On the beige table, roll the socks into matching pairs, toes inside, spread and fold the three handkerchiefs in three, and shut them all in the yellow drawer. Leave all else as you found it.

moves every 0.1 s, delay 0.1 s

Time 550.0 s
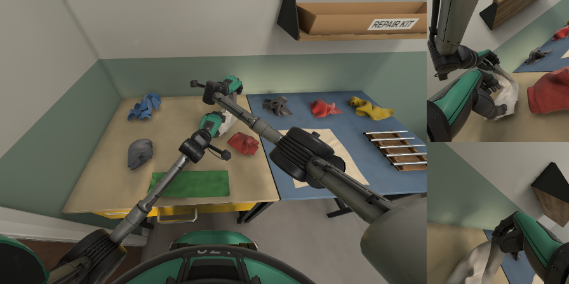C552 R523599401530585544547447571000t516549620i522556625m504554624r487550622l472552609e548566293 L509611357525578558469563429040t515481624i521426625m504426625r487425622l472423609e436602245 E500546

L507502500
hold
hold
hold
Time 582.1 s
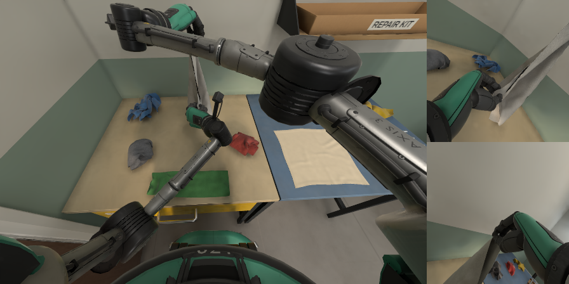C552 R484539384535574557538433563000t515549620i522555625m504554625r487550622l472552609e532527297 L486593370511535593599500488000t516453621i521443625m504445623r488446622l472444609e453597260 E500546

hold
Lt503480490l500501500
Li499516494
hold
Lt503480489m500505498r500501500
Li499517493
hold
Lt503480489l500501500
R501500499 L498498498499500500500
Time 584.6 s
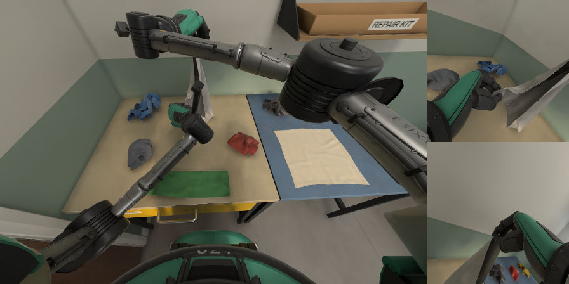C552 R488542383530574560533433566000t515549620i522555625m504554625r487550622l472552609e542528300 L475588360517550585598500479000t516452621i521442625m504447623r488448622l472446609e435596260 E500546

hold
hold
hold
hold
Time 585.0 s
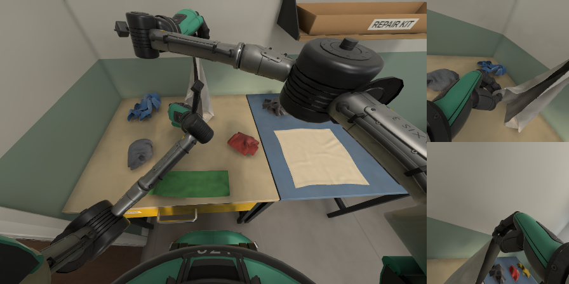C552 R488542383530574560533433566000t515549620i522555625m504554625r487550622l472552609e542528300 L475588361517550585598500480000t516452621i521442625m504447623r488448622l472446609e435596260 E500546

hold
hold
hold
hold
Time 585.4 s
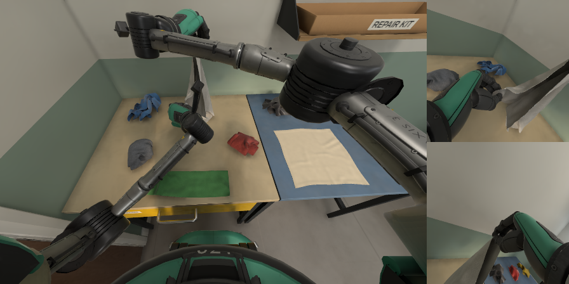C552 R488542383530574560533433566000t515549620i522555625m504554625r487550622l472552609e542528300 L475588361517550585598500480000t516452621i521442625m504447623r488448622l472446609e435596260 E500546

hold
hold
hold
hold
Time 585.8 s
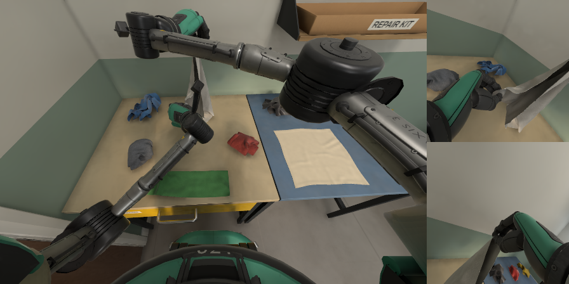C552 R488542383530574560533433566000t515549620i522555625m504554625r487550622l472552609e542528300 L475588361517550585598500480000t516452621i521442625m504447623r488448622l472446609e435596260 E500546

hold
hold
hold
hold
hold
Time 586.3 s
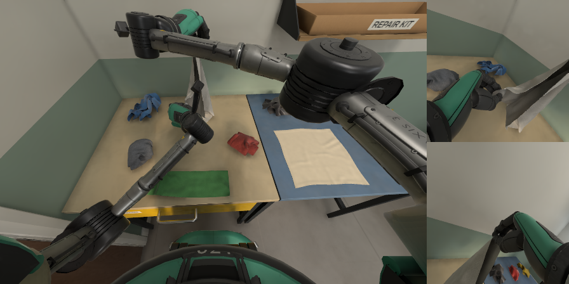C552 R488542383530574560533433566000t515549620i522555625m504554625r487550622l472552609e542528300 L475588361517550585598500480000t516452621i521442625m504447623r488448622l472446609e435596260 E500546

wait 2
R505500500499497500500 L497498500499504504500
R510500499499495501500 L495497500497508509500
R514500499499495501500 L494495501497511512500
R513501499499495500500 L495494502497511512500
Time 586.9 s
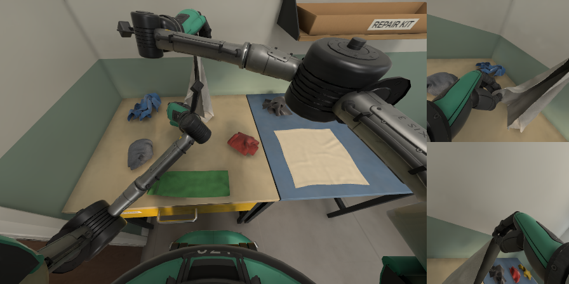C552 R489542383528574561531433568000t515549620i522555625m504554625r487550622l472552609e546529301 L474587361519553583597506475000t516452621i521442625m504447623r488448622l472446609e433596260 E500546

R512502500499495500500 L494494502497511512500
R511502499499494500500 L494493502497511512500
R511502499498494501500 L494493502497511512500
R511502499498494501500 L494491503497511511500e480489505
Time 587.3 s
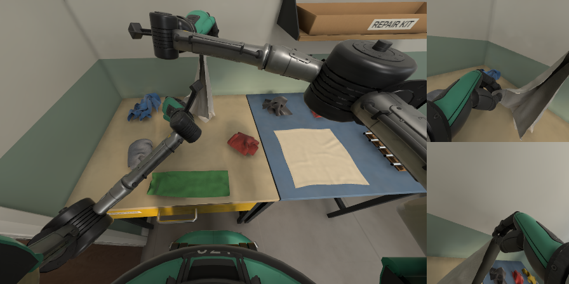C552 R494542383523575562526434570000t515549620i522555625m504554625r487550622l472552609e555529302 L472585361522560577589520459000t515452621i521442625m504447623r488448622l472446609e425593261 E500546

R512503500499495500500 L494491503497511511500e480488506
R511504500499495500500 L494491503498511512500
R510504499499495500500e520500498 L494491504497510512500
R510503499499494501500e521499497 L495490504497510512500
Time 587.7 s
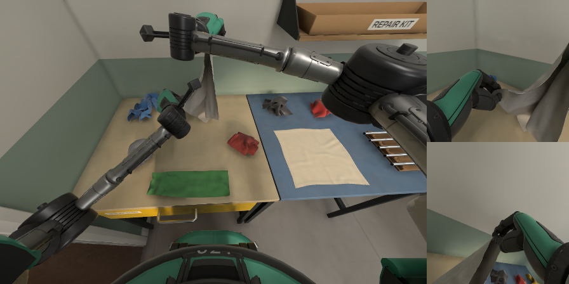C552 R498544383518576562521436574000t515549620i522555625m504554625r487550622l472552609e564530302 L469582362522567571577532445000t515451621i521442625m504446623r488448622l472446609e417589263 E500546

R510504499499494500500 L495489504497511511500
R510504500499495500500 L495490504497511511500
R509505499499495500500 L494490505497511512500
R509505500499495501500 L494489506497511512500
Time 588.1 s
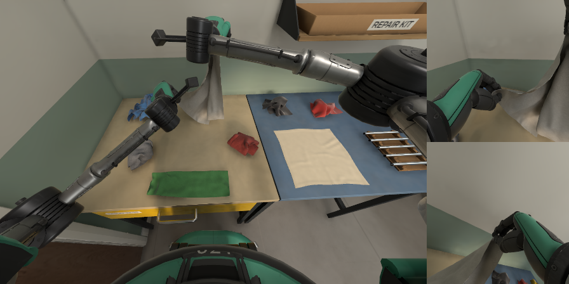C552 R502546383513577562515437576000t515549620i522555625m504554625r487550622l472552609e571531301 L467578364521574564563541433000t515451621i521442625m504446623r488448622l472446609e411584265 E500546

R509505500498494501500 L494488506497511512500
R509505499498494501500 L494488505497510511500
R509505499498495500500 L495488506498509511500
R509506499497495500500 L495488507498507511500
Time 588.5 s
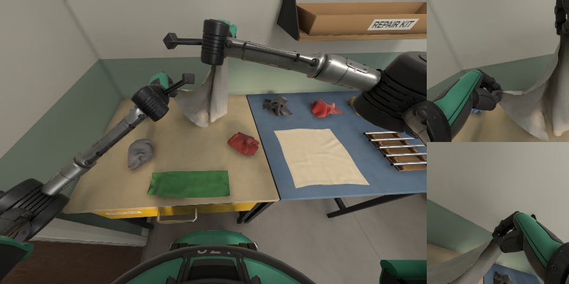C552 R506548382507579561510438578000t515549620i522555625m504554625r487550622l472552609e578532299 L465574366517580558544546423000t515451621i521442625m504447623r488448622l472446609e406578267 E500546

R508507500496495500500 L495487509498507511500
R508509500496495500500 L494486511498506510500
R507510500496495501500 L495484513499506510500
R507510500496495501500 L495484514499506510500
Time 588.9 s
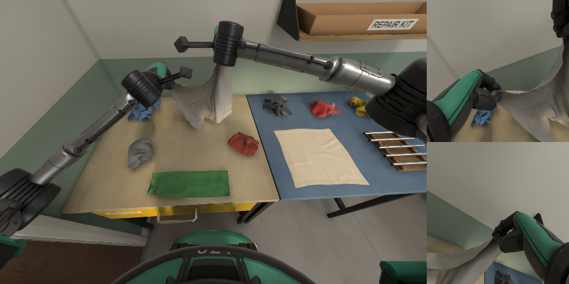C552 R509551382504581558504442581000t515549620i522555625m504555625r487550622l472552609e583533297 L462569369510583554529550418000t515451621i521442625m504447623r488448622l472446609e404573271 E500546

R507511500496495500500 L495483515498507511500e498482513
R507511500496495500500 L494482516498507511500e498481514
R507512500496495500500e509500496 L494481516498506511500
R506511500496495500500 L495483515499505510500
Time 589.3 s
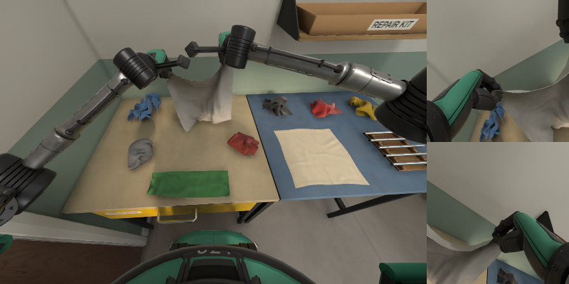C552 R511556382499585553499447585000t515549620i522555625m504555625r487550622l472552609e588535295 L460563375502586551514551415000t515451620i521442625m504447623r488448622l472446609e403566276 E500546

R504506500 L497488510500504506500
L499496504500502502500
R500500500
hold
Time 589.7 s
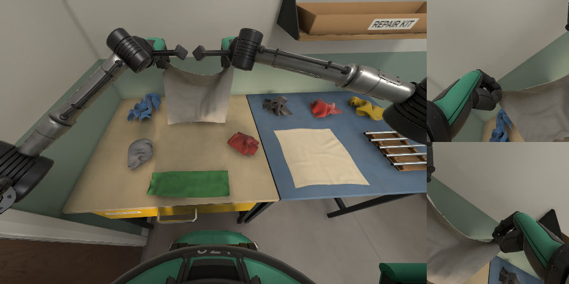C552 R513559382497586550495450586000t515549620i522555625m504555625r487550622l472552609e590535294 L458558379497587550504550414000t515451620i521442625m504447623r488448622l472446609e403562279 E500546

hold
hold
hold
hold
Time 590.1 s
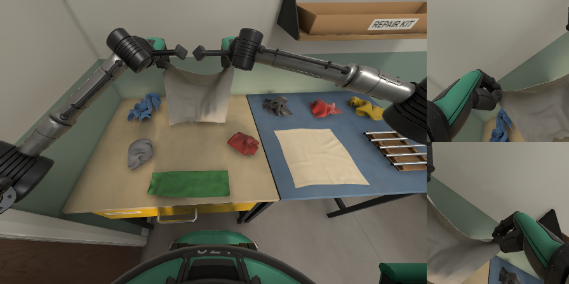C552 R513559382497586550495450586000t515549620i522555625m504555625r487550622l472552609e590535294 L458558379497586550505550414000t515451620i521442625m504447623r488448622l472446609e404562279 E500546

hold
hold
hold
hold
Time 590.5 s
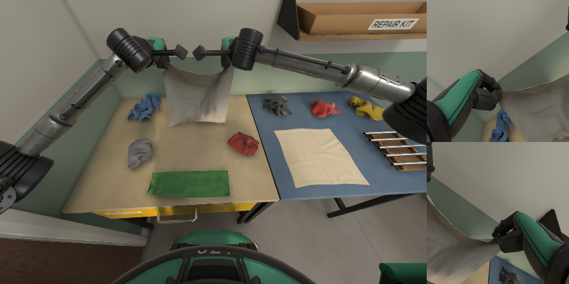C552 R513559382497586550495450586000t515549620i522555625m504555625r487550622l472552609e590535294 L458558379497586550505550414000t515451620i521442625m504447623r488448622l472446609e404562279 E500546

hold
hold
R500500501 L500500501
R500500503 L500500503 B498500500
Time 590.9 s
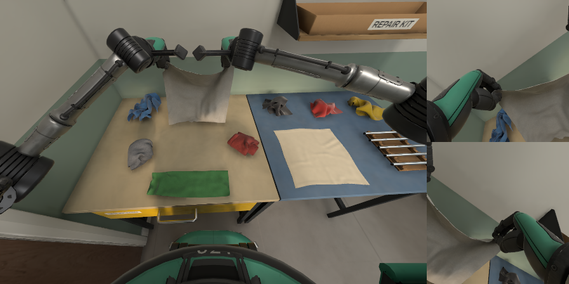C552 R513559382497586550495450586000t515549620i522555625m504555625r487550622l472552609e590535294 L458558379497586550505550414000t515451620i521442625m504447623r488448622l472446609e404562279 E500546

R500500506 L500500505 B494500500
R499499507 L500499507 B491499500
R499498508 L499498509 B489499500
R500498511 L500498511 B488499500
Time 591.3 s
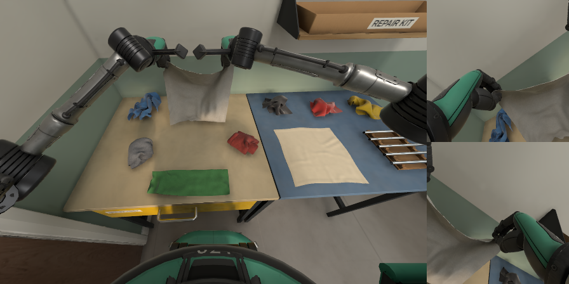C552 R513559384497586550495450586000t515549620i522555625m504555625r487550622l472552609e589535294 L458558381497587550505550414000t515451620i521442625m504447623r488448622l472446609e405562280 E500546

R500500515 L500500514 B486500500
R499500516 L499500515 B485499500
R499500515 L499500516 B484499500
R500498514 L500499515 B484499500
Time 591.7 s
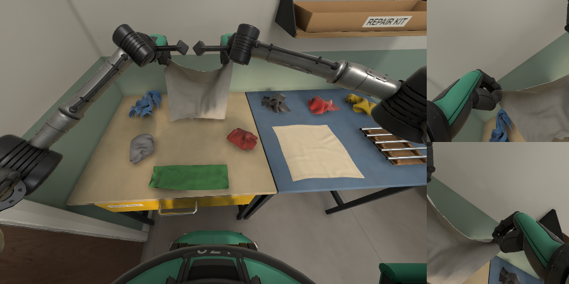C552 R513559390497587550495450586000t515549620i522555625m504555625r487550622l472552609e586535296 L458558387497587550505550414000t515451620i521442625m504447623r488448622l472446609e407561282 E500546

R500499514 L501499514 B484499500
R499499514e492497503 L499499513 B486499500
R499500512e492496503 L499500512 B488499500
R500499510 L499500510 B490500500
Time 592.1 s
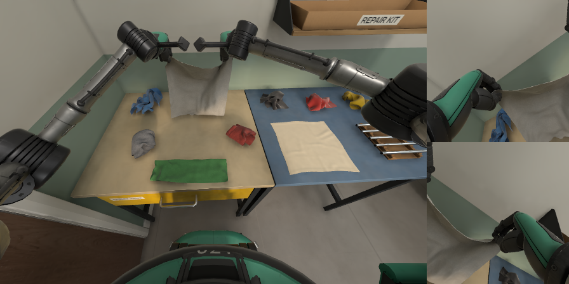C552 R512559396497587550495450586000t515549620i522555625m504555625r487550622l472552609e582535298 L458558393497587550505550414000t515451620i521442625m504447623r488448622l472446609e411560286 E500546

R499500508 L500500508 B492500501
R499500504 L500500504500500501500 B495500500
R500500502 L499500502
L500500501
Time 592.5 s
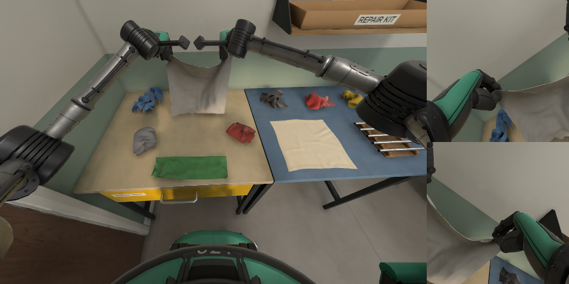C552 R512559400497586550495450586000t515549620i522555625m504555625r487550622l472552609e580535298 L457558397497587550505550414000t515451620i521442625m504447623r488448622l472446609e413559287 E500546

hold
hold
hold
hold
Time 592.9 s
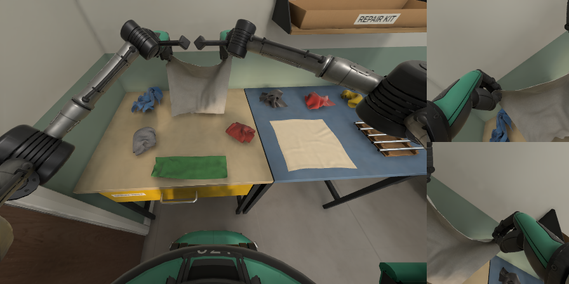C552 R512559400497586550495450586000t515549620i522555625m504555625r487550622l472552609e580535298 L457558397496587550504550414000t515451620i521442625m504447623r488448622l472446609e413559287 E500546

hold
Le503504500
Le511514499
Le520522499
